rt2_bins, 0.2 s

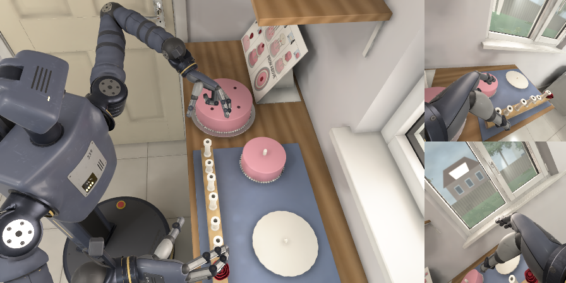R 492 -119 338, 37 91 -21, 92 -32 21, 96, tips 15 -12 123, 21 106 124, 4 106 125, -13 107 122, -28 104 102. L 377 278 237, 24 -73 -64, -95 -32 0, 96, tips 15 12 123, 23 -104 125, 6 -106 125, -10 -40 67, -22 -39 61. Base. Camera 571 -316 980, -16 55 -82, 95 31 2

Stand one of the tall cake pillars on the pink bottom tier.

0 128 128 128 128 128 128 0 128 128 128 128 128 128 128 128 128 128 128 128 128 128 128 130 129 115 130 129 113 49 128 120 128 129 136 128 128 135 128 128 128 128 128 128 128 128 128 128
